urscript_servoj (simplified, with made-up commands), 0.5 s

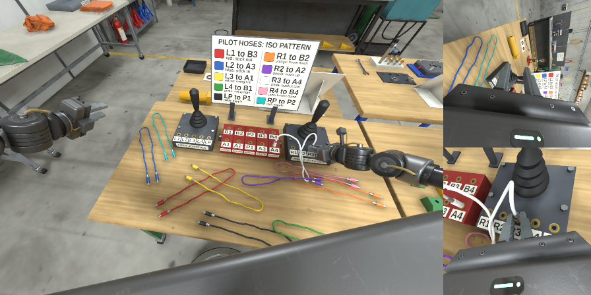R joints 7 74 -41 104 -9 -21 -103, 505 -499 72, 74 8 -67, 12 -99 1, 13. L joints 89 65 -102 116 -15 -28 -19, 632 303 305, 83 -35 -44, 19 -55 81, 27. Torso joints 805. Base. Head -10 53. Camera 119 -10 692, 59 -11 -80, -18 -98 0
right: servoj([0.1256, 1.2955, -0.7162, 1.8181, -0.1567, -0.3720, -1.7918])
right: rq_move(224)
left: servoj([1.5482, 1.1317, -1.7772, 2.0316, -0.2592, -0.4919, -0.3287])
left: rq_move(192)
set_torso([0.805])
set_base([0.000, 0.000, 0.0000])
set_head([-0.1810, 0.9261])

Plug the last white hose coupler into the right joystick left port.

right: servoj([0.1259, 1.2951, -0.7176, 1.8171, -0.1628, -0.3722, -1.7891])
right: rq_move(254)
left: servoj([1.5509, 1.1283, -1.7765, 2.0298, -0.2642, -0.4923, -0.3248])
set_base([0.000, 0.000, 0.0001])
